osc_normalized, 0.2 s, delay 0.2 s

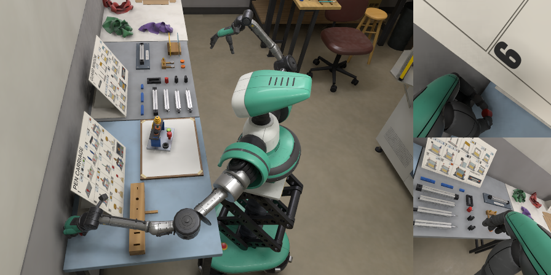R 404 -459 329, 0 1 -100, 100 0 0, 96, tips 15 -12 123, 21 106 124, 4 106 125, -13 107 122, -28 104 102. L 588 595 22, 0 1 -100, -99 -11 0, 3, tips 15 -33 124, 16 -58 126, 6 -44 64, -10 -41 57, -22 -41 52. Base. Camera -44 1011 1286, 21 -65 -73, -92 -38 6

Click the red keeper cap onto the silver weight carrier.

[0.000, 0.000, 0.000, 0.000, 0.000, 0.000, -1.00, 0.000, 0.000, 0.000, 0.000, 0.000, 0.000, 0.000, 0.000, 0.000, 0.000, 0.000, 0.000, 0.000, 0.000, 0.000, -0.126, 0.023, 0.146, 0.000, 0.000, 0.000, 1.00, 0.000, 0.000, 0.000, 0.000, 0.000, 0.000, 0.000, 0.000, 0.000, 0.000, 0.000, 0.000, 0.000, 0.000, 0.000, 0.000, 0.000, 0.000]
